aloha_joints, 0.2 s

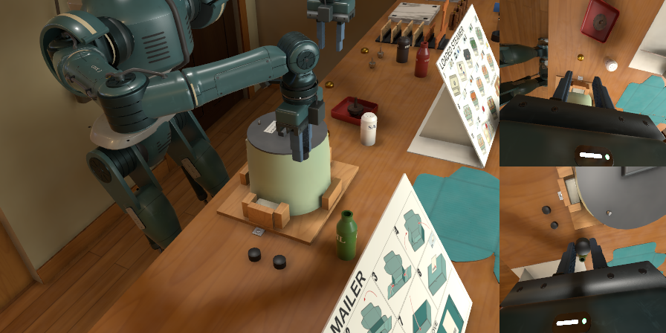R joints 94 29 -88 80 -88 94 -128, 534 -140 211, 0 0 -100, 1 100 0, 26. L joints 113 58 -103 109 -76 93 -41, 427 267 255, 0 1 -100, 100 -1 0, 38. Torso joints 396. Base. Camera 882 -836 761, -45 66 -60, 86 50 -10
[1.974, 1.010, -1.799, 1.895, -1.335, 1.622, -0.711, 0.35, 1.633, 0.502, -1.539, 1.394, -1.532, 1.640, -2.233, 0.24, 0.396, 0.000, 0.000, 0.000]

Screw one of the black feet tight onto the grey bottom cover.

[1.976, 1.009, -1.798, 1.893, -1.332, 1.625, -0.712, 0.35, 1.693, 0.378, -1.531, 1.372, -1.471, 1.673, -2.406, 0.00, 0.394, 0.000, 0.000, 0.000]
